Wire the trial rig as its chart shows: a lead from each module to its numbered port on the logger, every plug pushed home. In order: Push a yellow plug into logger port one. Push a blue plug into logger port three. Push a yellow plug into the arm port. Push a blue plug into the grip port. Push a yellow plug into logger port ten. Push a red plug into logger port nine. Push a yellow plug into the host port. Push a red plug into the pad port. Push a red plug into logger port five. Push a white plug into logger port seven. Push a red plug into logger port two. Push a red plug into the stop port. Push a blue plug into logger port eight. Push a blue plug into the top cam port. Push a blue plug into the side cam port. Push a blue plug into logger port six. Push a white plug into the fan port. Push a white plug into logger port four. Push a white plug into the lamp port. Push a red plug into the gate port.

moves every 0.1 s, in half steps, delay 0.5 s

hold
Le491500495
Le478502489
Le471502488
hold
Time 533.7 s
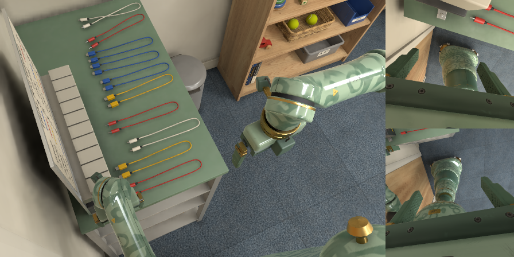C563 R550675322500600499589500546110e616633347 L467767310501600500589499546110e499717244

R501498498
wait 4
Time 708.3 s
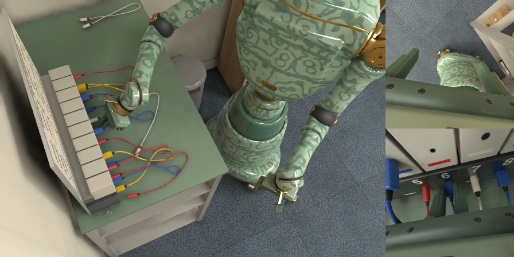C563 R438788387436570470459502591023e492748474 L595815338500600500414499551110e636768398

R514452514499500502500
R509436529499498502500e482480537
R499430544e474468549
R490420555
R489418562501498498500
R487432568
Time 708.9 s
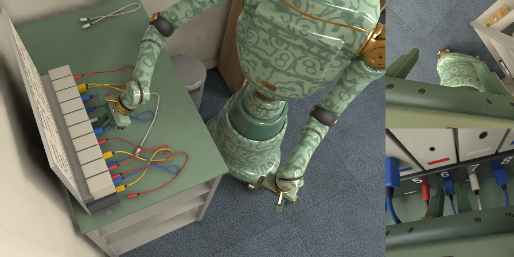C563 R439785388435570470459502591022e491747476 L595815338500600500414499551110e636768398

R486452575500498500500
R483476588500498500500
R481492599500498500500
R482498592500498500500e497400587
R488500576500496500500e515446568
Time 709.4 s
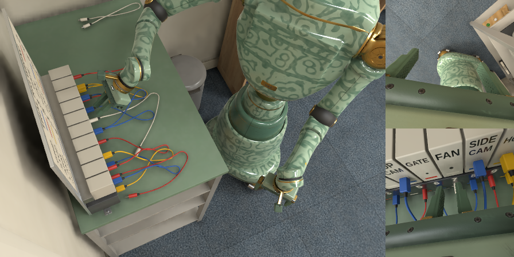C563 R438765403436570468457502590022e485737491 L595815338499600500414499551110e636769398

R491504569e538500561
R486508585503498500500e561536565
R483508604503496500500
R482518614
R482528614
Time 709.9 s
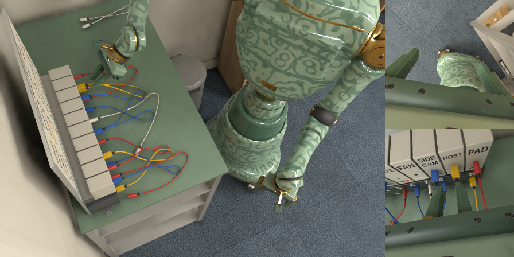C563 R435762423436570466455502589022e484717514 L595815338499600500414499551110e636769398

R480534609500498500500
R482536608
R483536609502498501500e561512533
R485536608502498501500e560524522
R484538605500498500500e552522516
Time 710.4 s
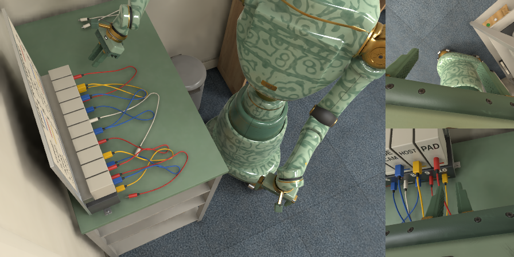C563 R431765447438570464452502587022e503725531 L595815338499600500414499551110e636768398

R484538605500498500500e544526506
R486538606500498500500e533518504
R486536606500496500500e518502507
R486536606e509498505
R484536605500498500500e501510496
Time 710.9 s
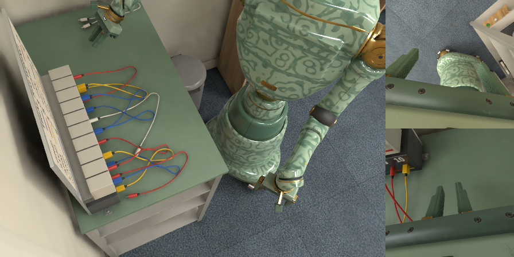C563 R425774475438570463450502586022e518728539 L595815338499600500414499551110e636769398

R485534595500498500500e495520488
R487530583501496498500e489520482
R492518553
R497506521
hold
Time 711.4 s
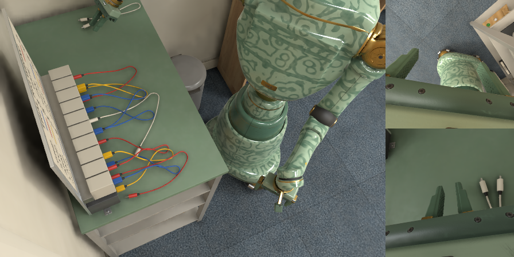C563 R420785505439569461448502585022e523731540 L595815338499600500414499551110e636769398

hold
hold
hold
R482508490500498503500
R467516480502494504500
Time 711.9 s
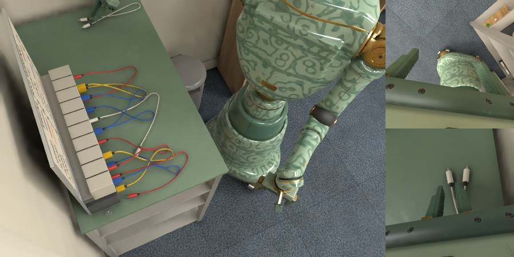C563 R417789517440569460446502584022e521734537 L595815338500600500414499551110e636769398

R466522479
R476526485
R485522490
R488518492
R493510496
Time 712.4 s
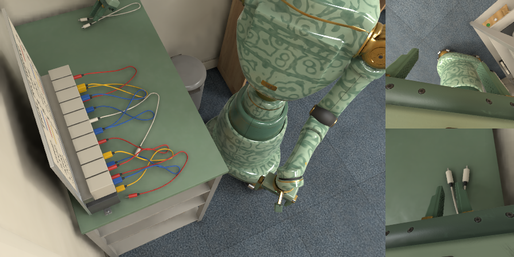C563 R415790516440569460445501584022e518735534 L595815338499600500414499551110e636769398

hold
hold
R500500500500500500478
hold
hold
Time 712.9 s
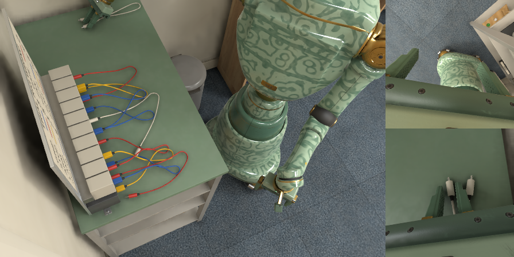C563 R409795512440569459444500583022e512738529 L595815338500600500414499551110e636769398

hold
hold
hold
hold
R507476501
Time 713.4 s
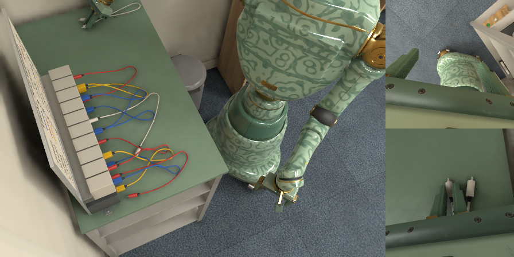C563 R409796512440569459444500583012e512738529 L595815338499600500414499551110e636769398

R513452500
R515436489
R513432469499500502500
R513430448499502502500
R518434429e512466526
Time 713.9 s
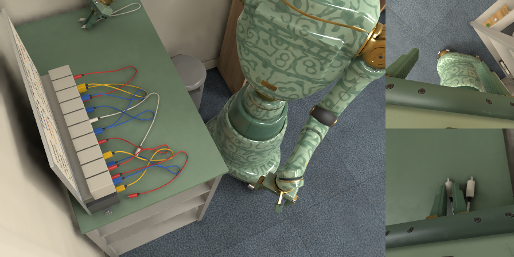C563 R409795512440569459444500583012e513737530 L595815338500600500414499551110e636769398

R521446413498502499500e508486512
R522460403498504499500e497498500
R523470396500504500500
R524472394500504500500
R524472394497504500500
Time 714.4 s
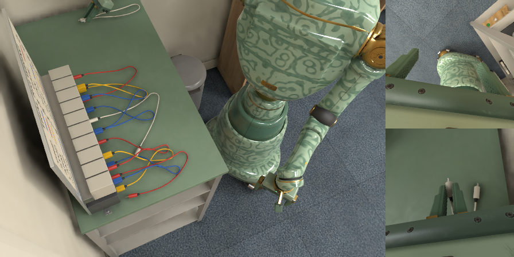C563 R414779504439569460445500584012e518728539 L595815338500600500414499551110e636769398

R524474394497506500500
R525474393
R527472394500504500500
R527472394500504500500
R525474393498504499500
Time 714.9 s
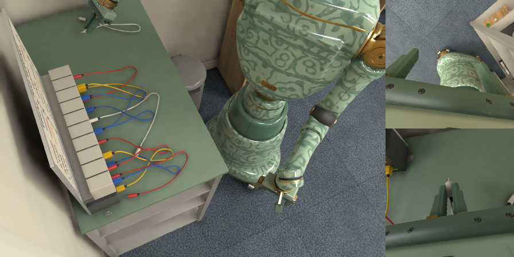C563 R421770479439569462448500585012e515729537 L595815338500600500414499551110e636769398

R524480392498504499500
R524486392498504499500e426476442
R527490391498504499500
R527494391498504499500
R524498394500504500500e449506412
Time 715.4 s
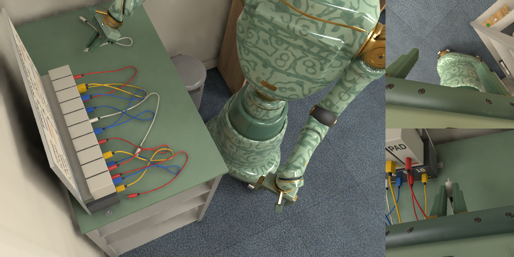C563 R428763451437569464451501587012e503731528 L595815338500600500414499551110e636769398

R524500397498504499500e474544401
R525500409498502499500
R521502426
R515512445498500499500
R511522459498502499500
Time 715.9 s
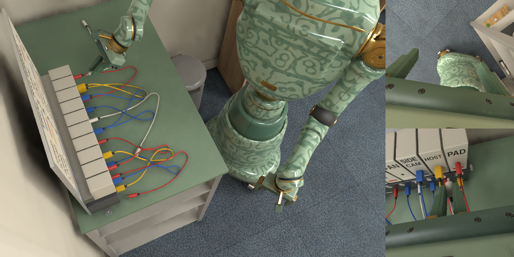C563 R434761423436569468456501590012e486726509 L595815338500600500414500551110e636769398

R508526472
R503524481
R492516488
R485508490
R487502494
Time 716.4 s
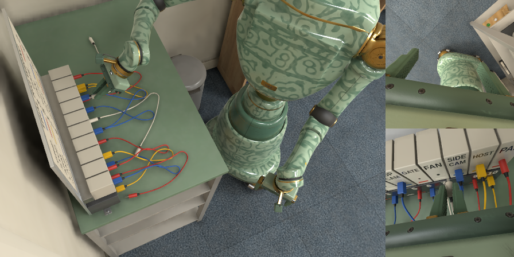C563 R439762404436570469458501591012e486739490 L595815338500600500414499551110e636769398

hold
R500498500
hold
hold
R497500497
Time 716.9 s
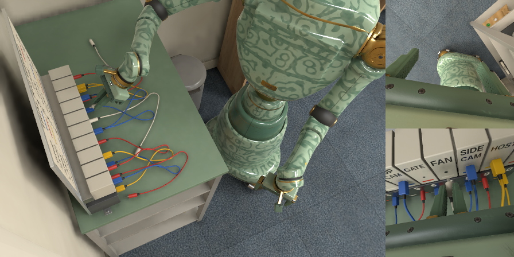C563 R437767400435570469459502591012e487741486 L595815338500600500414499551110e636769398

R491500495
R488498492
R487498494
R487498494
R482498493
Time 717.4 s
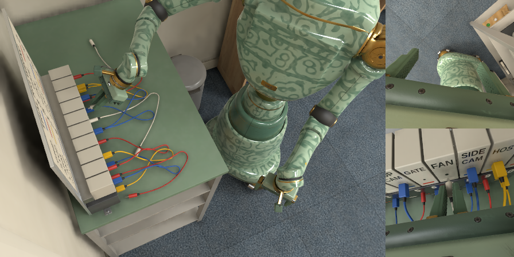C563 R437767400435570469459502591012e487741486 L595815338500600500414499551110e636769398

R480498493
R478498492
R478498492
R485498495
R490498497
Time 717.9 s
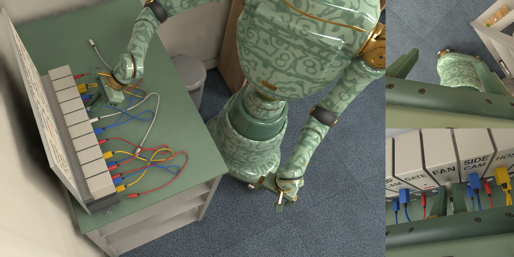C563 R434767398436571470459502591012e486741484 L595815338499600500414499551110e636769398

R494498498
R499498502
R503498503
hold
hold
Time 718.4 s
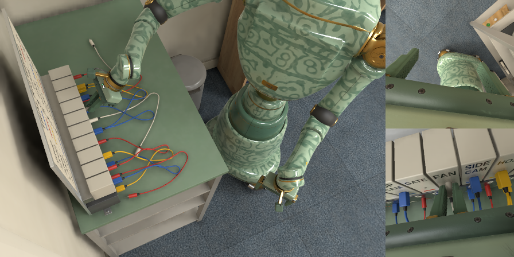C563 R433767398436571470459502591012e486740483 L595815338499600500414499551110e636769398

R504498501500500500510
hold
hold
hold
hold
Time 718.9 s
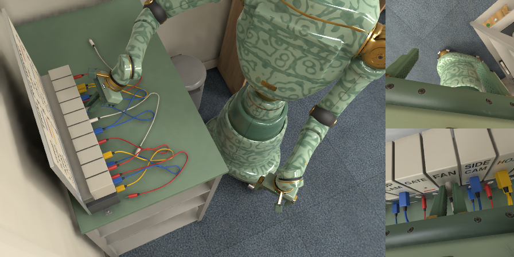C563 R433767398435570469459502591012e486741484 L595815338500600500414499551110e636769398

R505486504
R512472508
R512470510502502501500
R508478515502506501500
R499488526500512500500
R496496539500518500500e500496516
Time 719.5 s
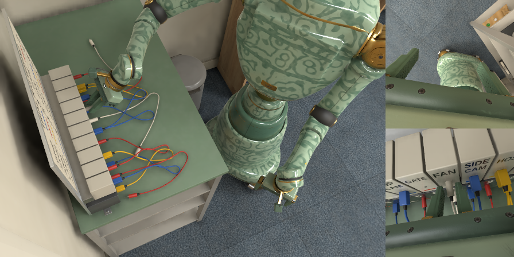C563 R433767398436570469459502591022e486741484 L595815338500600500414499551110e636769398

R492498556500528500500e502498523
R490498570500534500500
R489500577500538500500
R488498579500538500500
R489498580500538500500
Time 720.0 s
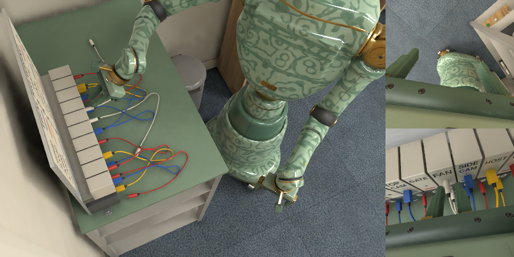C563 R435762402434570473464501593022e486740487 L595815338500600500414499551110e636769398

R489498580500540500500
R491500582500540500500e514510514
R492502580500540500500e514510514
R491512582503538500500
R489524580501538498500
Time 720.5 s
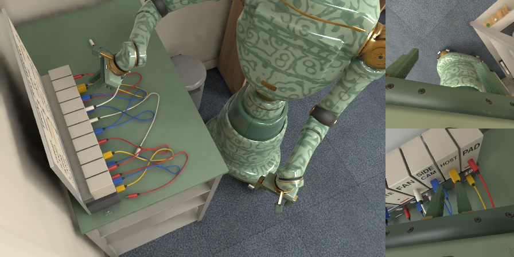C563 R432761421429570494494502600022e488741493 L595815338499600500414499551110e636769398

R489536580500540500500
R489542580500540500500
R489546580502538501500
R489546580503538500500e514510512
R489546580500538500500e511508509
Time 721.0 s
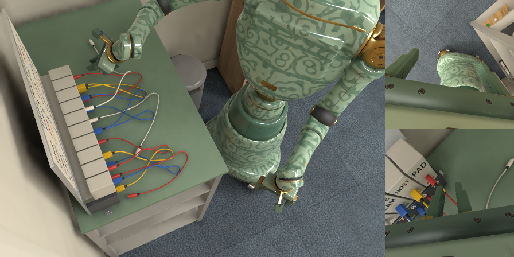C563 R429763442431570518528502596022e492744497 L595815338499600500414499551110e636768398

R491546579500538500500e510508506
R494546579500538500500e510508503
R492546577500538500500e506504500
R493542570500534500500e503502497
R495534559500530500500e500502497
